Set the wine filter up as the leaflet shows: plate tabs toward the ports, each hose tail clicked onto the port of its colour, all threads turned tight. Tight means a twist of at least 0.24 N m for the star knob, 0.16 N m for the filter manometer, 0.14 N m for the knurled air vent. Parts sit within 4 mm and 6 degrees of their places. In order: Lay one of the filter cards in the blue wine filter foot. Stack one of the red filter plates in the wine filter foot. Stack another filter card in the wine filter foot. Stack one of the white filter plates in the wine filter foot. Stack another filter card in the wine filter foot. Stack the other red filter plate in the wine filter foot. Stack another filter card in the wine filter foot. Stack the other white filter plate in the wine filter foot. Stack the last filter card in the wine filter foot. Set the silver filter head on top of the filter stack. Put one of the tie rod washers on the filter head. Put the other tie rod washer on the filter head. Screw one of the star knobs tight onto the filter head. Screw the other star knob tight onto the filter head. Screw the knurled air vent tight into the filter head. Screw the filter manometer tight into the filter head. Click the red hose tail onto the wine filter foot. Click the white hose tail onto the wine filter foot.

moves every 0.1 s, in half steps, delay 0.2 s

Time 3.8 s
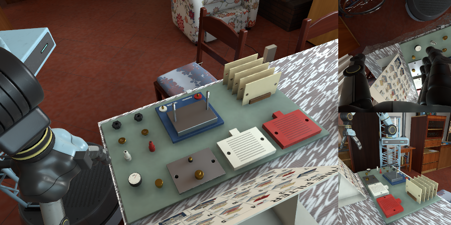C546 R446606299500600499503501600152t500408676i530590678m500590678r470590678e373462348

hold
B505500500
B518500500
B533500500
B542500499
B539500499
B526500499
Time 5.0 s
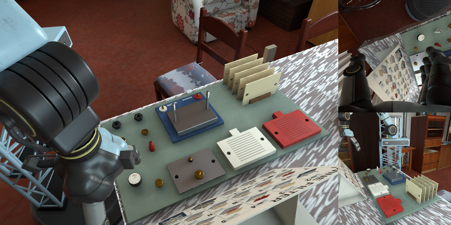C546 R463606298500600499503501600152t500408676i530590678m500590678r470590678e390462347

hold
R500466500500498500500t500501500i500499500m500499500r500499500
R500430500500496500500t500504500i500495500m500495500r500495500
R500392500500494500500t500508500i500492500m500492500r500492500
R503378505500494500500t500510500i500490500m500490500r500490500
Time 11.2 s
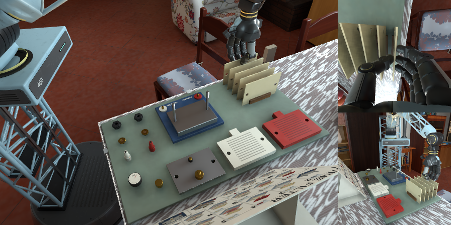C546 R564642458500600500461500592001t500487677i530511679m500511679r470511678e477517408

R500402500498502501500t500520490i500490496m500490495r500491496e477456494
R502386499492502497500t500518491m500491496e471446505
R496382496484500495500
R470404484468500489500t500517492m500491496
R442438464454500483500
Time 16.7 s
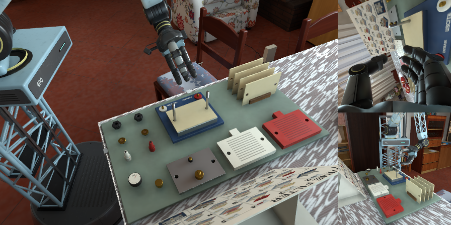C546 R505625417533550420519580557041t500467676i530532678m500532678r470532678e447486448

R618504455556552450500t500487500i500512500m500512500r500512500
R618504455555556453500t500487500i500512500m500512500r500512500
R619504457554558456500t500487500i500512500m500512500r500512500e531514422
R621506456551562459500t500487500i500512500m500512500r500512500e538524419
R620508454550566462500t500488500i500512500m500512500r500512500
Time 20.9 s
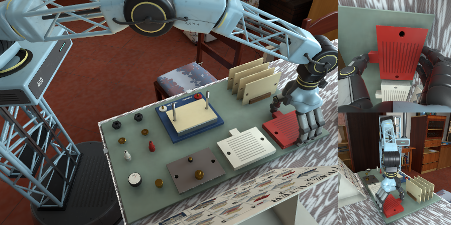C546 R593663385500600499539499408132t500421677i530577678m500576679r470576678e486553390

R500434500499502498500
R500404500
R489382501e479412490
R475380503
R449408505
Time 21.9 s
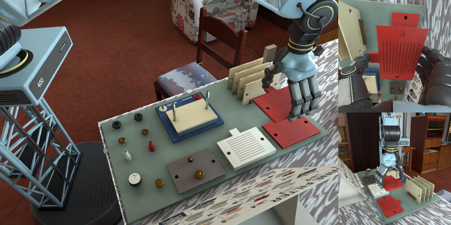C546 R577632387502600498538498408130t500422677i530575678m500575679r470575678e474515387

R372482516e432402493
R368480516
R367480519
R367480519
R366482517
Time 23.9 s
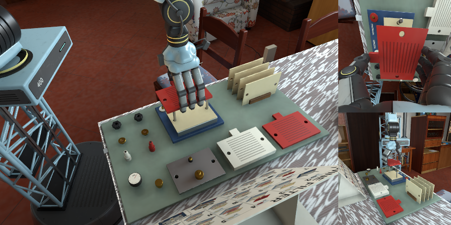C546 R499627399501600499538498408130t500422677i530575678m500575679r470575678e432465392

R522524509
R506522504
R501522502
R500514500
hold
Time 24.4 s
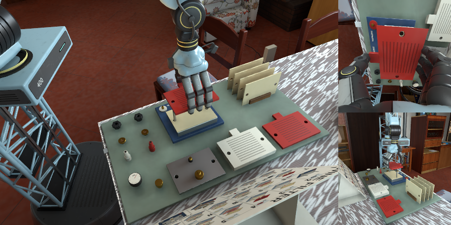C546 R505633401500600499538499408130t500422677i530575678m500575679r470575678e439471393

hold
hold
hold
R500520500
R500542500
R500560500
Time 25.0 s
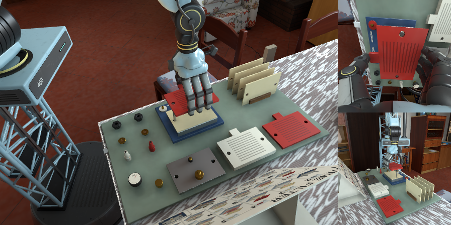C546 R505635401500600499538499408130t500422677i530575678m500575679r470575678e440471393

R500560500
R498558501
R500552500
R500540500e524526495
R500526500e517518494
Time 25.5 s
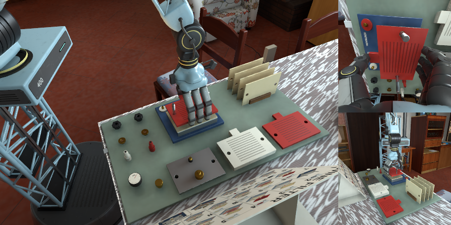C546 R506649401500600499538499408130t500422677i530575678m500575679r470575678e449479394

R500512500e508508498
R500504500e503502501
hold
hold
Rt500517502i500490501m500491501r500491501
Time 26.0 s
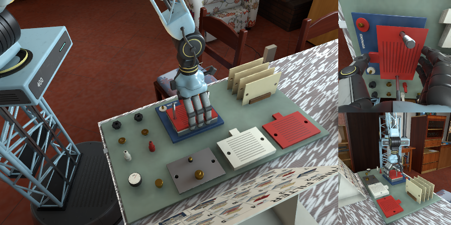C546 R506654401500600499538499408130t500422677i530575678m500575679r470575678e453483393

R500502500500498500500t500501500i500500501m500501500r500500501
Rt500499500i500501500r500501500
Rr500501500
R500500500500498500500i500501500m500501500
R500494500t500500501r500501500
R500468500500500500500t500496500i500505500m500505500r500505500
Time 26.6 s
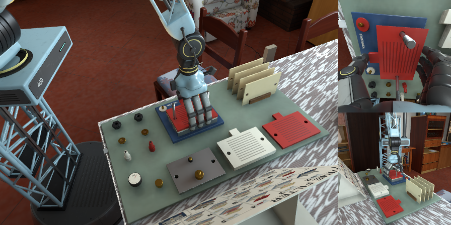C546 R506654401500600499539499408134t500419676i530577678m500577679r470577678e453484393

R500436500500502500500t500493500i500506500m500507500r500509500
R500410500t500494499r500506500
R497408499
R498424501500500500500i500501500
R500448500
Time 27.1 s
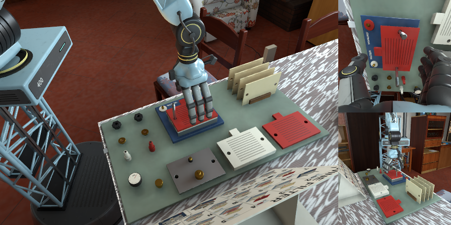C546 R506641401501600499539499408148t500413676i530584678m500584678r470585678e446477393

R500474500
hold
R500500500t500501500
hold
hold
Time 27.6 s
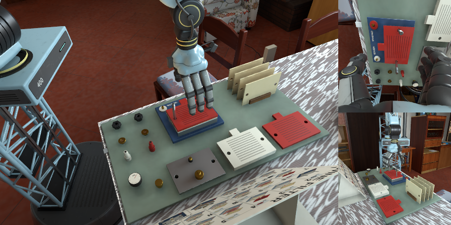C546 R505632401501600499539499408149t500413676i530585678m500585678r470585678e438470393

R527498509t500504500i500496500m500497500r500497500
R555498517t500507500i500493500m500494500r500493500
R578498526t500510500i500490500m500491500r500491500
R582498526t500510500i500490500m500490500r500490500
R583498528t500508500i500489500m500490500r500490500e542536508
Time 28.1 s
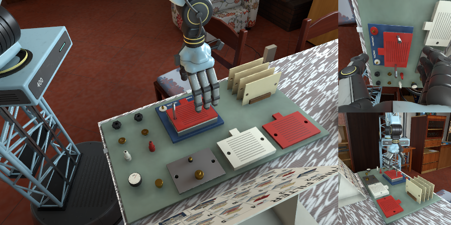C546 R512632404500600499539499408139t500418676i530579678m500580679r470580678e441472393

R585498527t500506500i500489500m500490500r500489500e543538506
R587498526t500505500i500489500m500490500r500489500e542540508
R585496527t500506500i500489500m500490500r500489500e542542513
R583498528t500507500i500488500m500489500r500489500
R585498527t500508500i500488500m500489500r500489500
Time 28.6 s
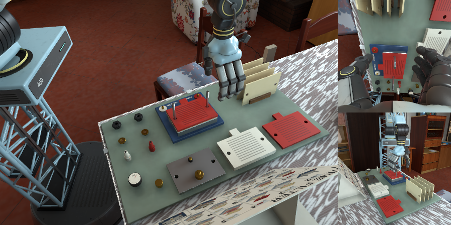C546 R534631410500600499539499408113t500429676i530563678m500565679r470564678e452481396

R585498527t500509500i500488500m500489500r500488500
R585498527t500510500i500488500m500489500r500488500
R585498527501502497500t500510500i500488500m500489500r500488500
R585498527t500510500i500488500m500489500r500488500
R585498527t500510500i500488500m500488500r500488500
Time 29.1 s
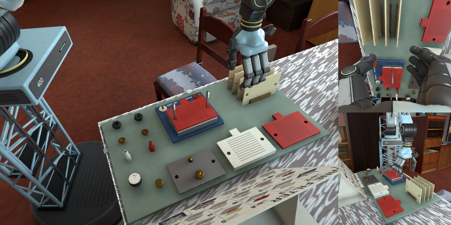C546 R555630417500600499539499408086t500440676i530545678m500549679r470547678e462493400

R585498527t500510500i500488500m500488500r500488500e543568514
R583498528t500511500i500488500m500488500r500488500
R579498525t500511500i500488500m500488500r500488500
R564498522t500512500i500488500m500488500r500489500
R546500515t500512500i500495500m500488500r500494500
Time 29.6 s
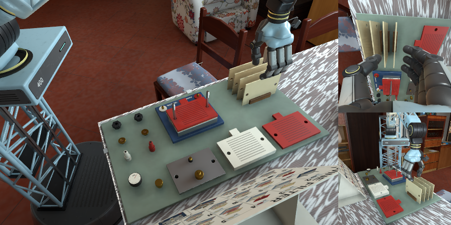C546 R577629424500600500538500407055t500454676i530528678m500532679r470529678e473510405

R525500505t500513500i500495500m500494500r500494500
Rt500513500i500497500m500494500r500495500
Rt500513500
R498498501t500506499m500498499r500498499
Rt500508497i500495498m500495498r500495498
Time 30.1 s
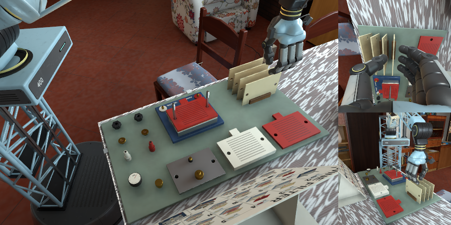C546 R585629427500600500538500407025t500471677i530518678m500519679r470518679e478521408

R500512500t500503500i500499500m500500499r500500499
R498534501t500502500i500499500m500499500r500499500
R496550502t500509497i500497499m500496499r500497499
R496552502t500500501i500501501m500501501r500501501
R497544499t500501500i500501500m500501500r500501500
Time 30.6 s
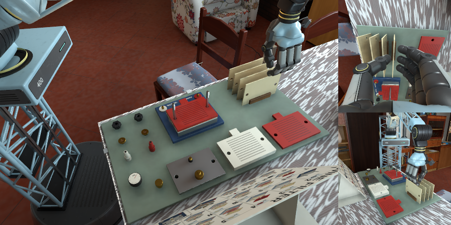C546 R585633427501600500538500407014t500479676i530516678m500516678r470516677e479522408

R500536500t500498502i500503501m500503501r500503501
R500524500
R500512500
hold
hold
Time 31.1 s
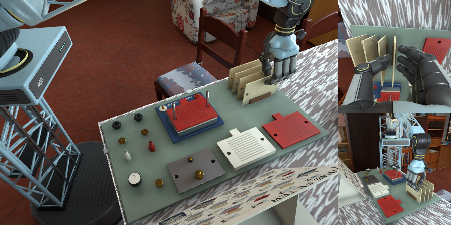C546 R585643427501600500538500407013t500480676i530517678m500517678r470517678e481527409

hold
Rt500502500i500498500m500498500r500499500
Rt500506500i500495500m500495500r500496500
R500500500500498500500
Rt500506500i500495500m500495500r500495500
Rt500506500i500495500m500495500r500495500
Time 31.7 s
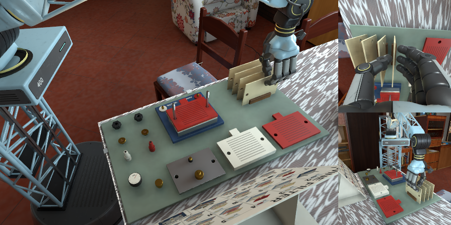C546 R585643427501600500538499407008t500483676i530514678m500514678r470515678e481527409

R500496500t500506500i500495500m500495500r500495500
R500476500t500500499i500499499m500499499r500495500
R500452500500502500500t500505497i500497498m500497498r500498499
R498424501t500513494i500494497m500494497r500495497
R496412500497500499500t500520490i500491496m500490496r500493496e478450495
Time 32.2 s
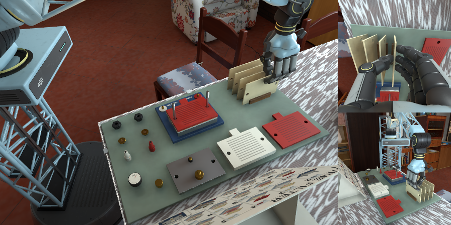C546 R585640427501600500538499408002t500486677i530511679m500511679r470510679e480526409

R479414497490498494500t500520490i500490496m500490496r500491496e467424496
R459426494481498489500e450402511
R440444492472498485500m500489496e439390535
R428472493467496483500t500518491e434396560
R420496492463496480500e430408579
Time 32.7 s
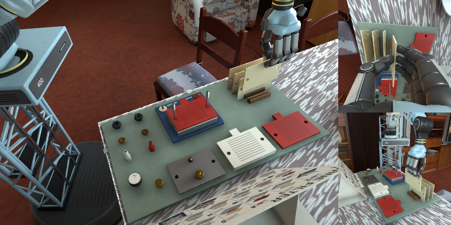C546 R580621426507599491538489408000t500488675i530510678m500510678r470510678e473510409

R420506491463496478500e433428591
R427506492465498479500
R431506492467500483500
R436506492468500485500
R436506492468500485500
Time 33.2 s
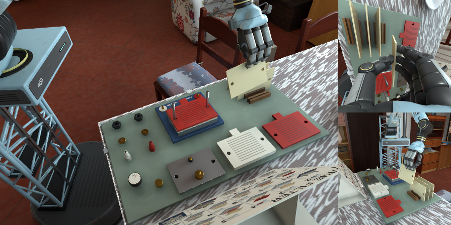C546 R561620423524590464536457417000t500488676i530510678m500510678r470510678e457488427

R436504492468502485500
R436506492468502485500
R437506493468502485500e462514599
R434508493465504484500e463524601
R430508490463506485500
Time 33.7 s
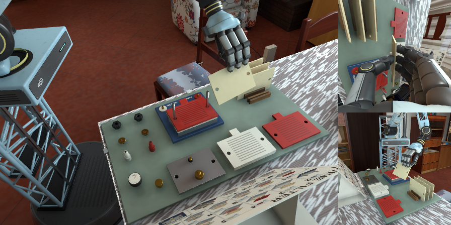C546 R545621420535574443528434431000t500488676i530510678m500510678r470510678e444485451

R426510490461506484500
R417510490456506484500
R403512488446508482500
R400514487442510482500
R412520490445508483500e477620612
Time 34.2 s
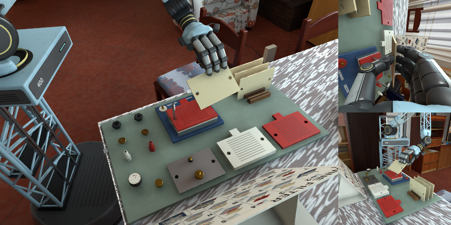C546 R526623417540547422516412455000t500488675i530510678m500510678r470510678e435493476

R435526490454508487500
R464532491464506491500r500490495
R485530496477506494500
R497520499487504497500
hold
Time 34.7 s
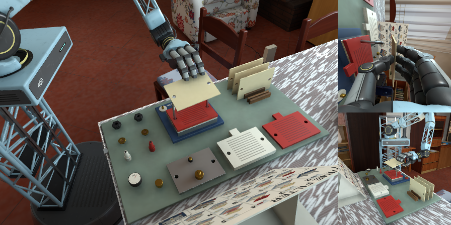C546 R509628414539510408503401491000t500488676i530510678m500510678r470510678e430519501

hold
hold
R500512500503500501500
R499526498504500503500
R499530498
R499526498
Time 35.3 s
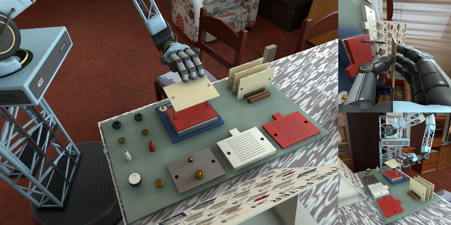C546 R509630415537507408503400493000t500488675i530510678m500510678r470510677e431525503

R500524500
R499526498503500501500
R499536498506500504500
R499546498509500505500
R500548500509500505500e521518492
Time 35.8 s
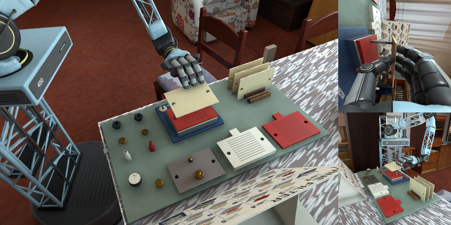C546 R509637414537509408504400492000t500488675i530510678m500510678r470510677e433530504

R502540499508500503500
R502524499505500502500
hold
hold
hold
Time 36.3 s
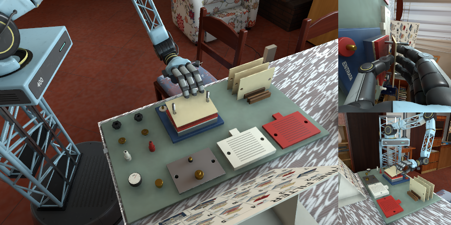C546 R509647414537515408506401486000t500488675i530510678m500510678r470510677e437534502

hold
Rt500513494i500492497m500492496r500493497
Rt500505498i500497499m500497499r500498499
R497500499500498500500t500499500i500501500m500501500r500501500
R496500502
R493496517500500500500t500499500i500501500m500501500r500501500
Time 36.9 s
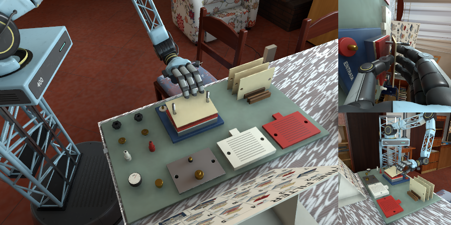C546 R509647414537516408507401486000t500488676i530510678m500510678r470510677e437534502

R487488533500502500500i500501500m500501500
R483462542t500498500i500503500m500503500r500503500
R484430539t500493500i500506500m500507500r500507500
R491396527511500504500t500490500i500509500m500510500r500510501e434396497
R498378510522502509500t500488500i500511500m500511500r500512501e411376492
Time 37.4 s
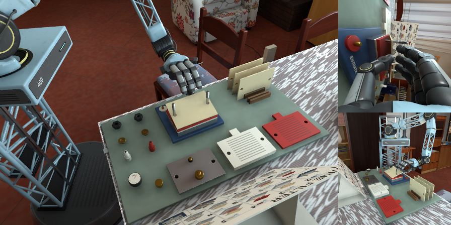C546 R507644420537516408507401486003t500486676i530513678m500512678r470512678e433531504

R518388478536502514500t500488500i500512500m500512500r500513500e427368469
R542416446545500518500t500487500i500512500m500512500r500513500e470376435
R568454413547500519500t500487500i500512500m500512500r500513500e516406419
R579484398547500519500t500487500i500512500m500512500r500512500e548440416
R576500405539500516500t500488500i500512500m500512500r500512500e563464420
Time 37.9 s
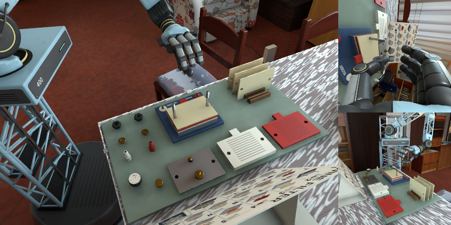C546 R509620418534539415515408464034t500471676i530528678m500528678r470528678e418501497

R566504418533500513500t500488500i500512500m500512500r500512500e565468414
R556504428529500510500t500487500i500512500m500512500r500512500e561468407
R551504432529500510500t500487500i500512500m500512500r500512500e559468402
R549504436527498509500t500487500i500512500m500512500r500512500e553470400
R546504439525498510500t500487500i500512500m500512500r500512500e550474397
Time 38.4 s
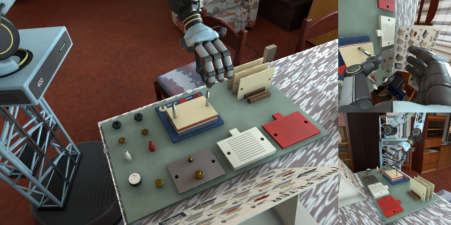C546 R526619397527568432526427437068t500454676i530545678m500545678r470546678e432491476

R542504441524500508500t500487500i500512500m500512500r500512500e548478394
R541510444525500510500t500487500i500512500m500512500r500512500e548484394
R540516447527500509500t500488499i500512499m500511499r500511499e546492395
R538520450527500509500t500488499i500512499m500511499r500511499e544500396
R538520450527500509500t500487500i500511500m500511500r500511500e542506396
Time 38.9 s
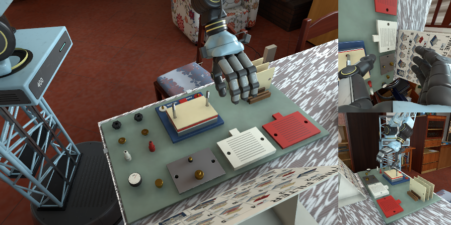C546 R538620382521583448531444423105t500436677i530563679m500563679r470564679e445485451

R532534453529500510500t500488500i500511500m500512500r500512500e548516398
R527558460535500512500t500489500i500510500m500510500r500510500e554532397
R523576466538500514500r500505500e559548399
R517588476538498514500e558558400
R509596487538498513500
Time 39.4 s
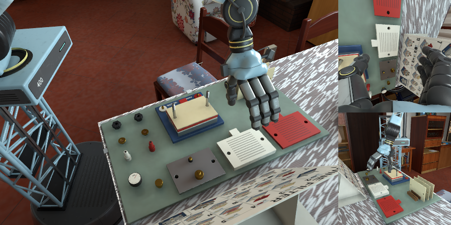C546 R547628371512594469535467412139t500418676i530581678m500581678r470582678e457489427

R502588495531500509500
R498566496523502506500
R498540501513500505500
hold
R499504503503500501500
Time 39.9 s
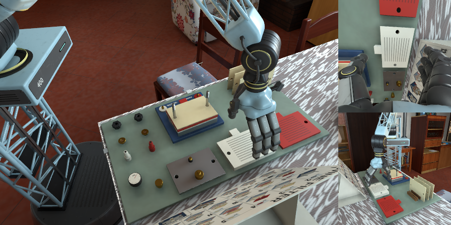C546 R549649367502600496538495407146t500414676i530584678m500583678r470584678e469503405

hold
hold
R497522499
R497544499
R497554499
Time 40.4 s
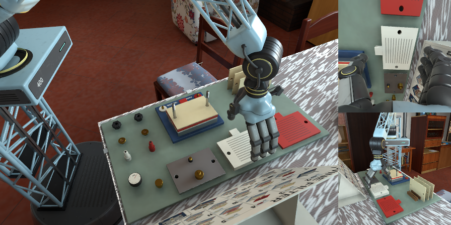C546 R549651368501600499538498407146t500414676i530584678m500583678r470584678e470505403

R500546500
R498536501
R500528500
R500514500
hold
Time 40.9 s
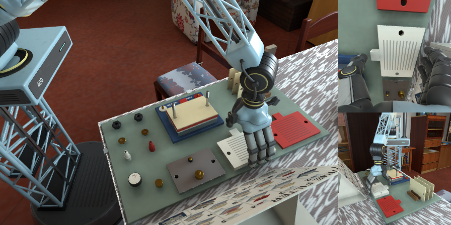C546 R549662367501600499538498407146t500414676i530584678m500583678r470584678e474511401

hold
hold
hold
R500500500t500504500i500496500m500496500r500497500
Rt500507500i500493500m500493500r500493500
Rt500510500i500490500m500490500r500490500
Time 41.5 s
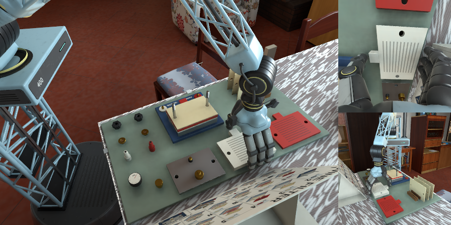C546 R549663367501600499538498407146t500414676i530584678m500583678r470584678e474512401

R500500500500498500500t500510500i500490500m500490500r500489500
Rt500503502i500499501m500498501r500499501
Rt500515504i500494502m500493502r500494502
R500498500500498500500t500530505i500488503m500487503r500488503
R500498500t500534504i500484503m500484503r500484503
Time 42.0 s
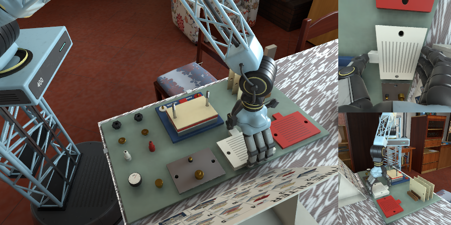C546 R549664368501600499538498408133t500419676i530576678m500576678r470576678e474513401

R500488500500502500500t500535502i500481502m500481502r500482502
R500472500m500480502
R500440500r500481502
R500410500
R500384500
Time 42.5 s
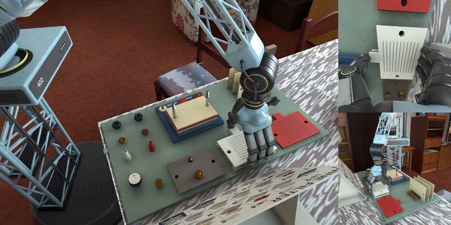C546 R549660368501600499538499407130t500422677i530575679m500575679r470575679e474511401

R494374505
R470380517
R445396534
R417430552
R400462563
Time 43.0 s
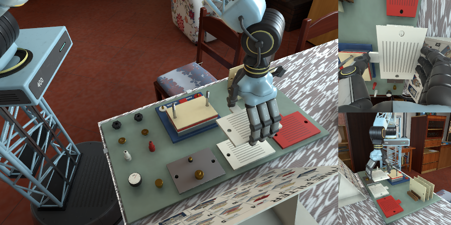C546 R545632370502600499538498407130t500422677i530575679m500575679r470575679e463493404

R389484568
R389488568
R389490568
R391492568
R401496562
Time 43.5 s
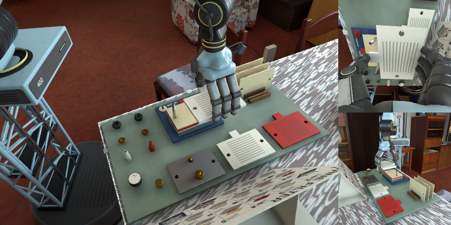C546 R519624386502600499538498408130t500422677i530575679m500575679r470575679e445474413

R417502552
R447516533
R474526515
R493522504
hold
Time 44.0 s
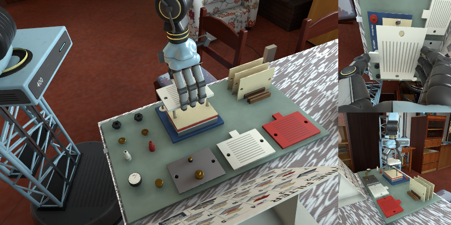C546 R499625398502600499538498408130t500422677i530575679m500575679r470575679e432465419

R500500500
hold
hold
hold
R520504508
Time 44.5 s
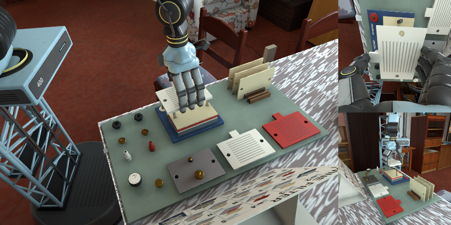C546 R499628399501600499538499408130t500422677i530575679m500575679r470575679e433466419

R539512516
R537520517
R520524508
R505522502
R502526499
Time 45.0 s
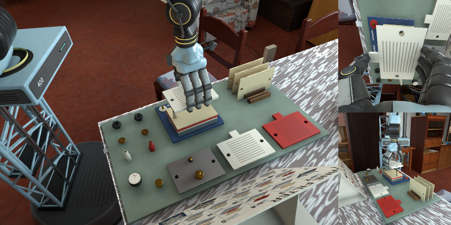C546 R505631401500600499538499408130t500422677i530575679m500575679r470575679e438469421

R501540502
R500554500
R499564498
R499560498
R498548501
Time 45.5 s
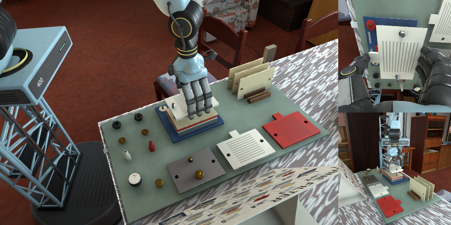C546 R505641401501600499538499408130t500422677i530575679m500575679r470575679e444474421

R500532500
R500516500
hold
hold
hold
